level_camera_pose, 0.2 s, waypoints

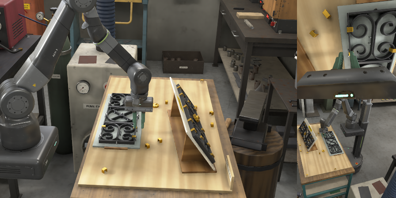R -19 809 1400, 0 100 0, -100 0 3, 20. Base. Camera 858, 1 44 90, 100 -3 0
R495702600500600500400500503020 B500500500

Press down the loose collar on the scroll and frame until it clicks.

R495703600500600500400500504020
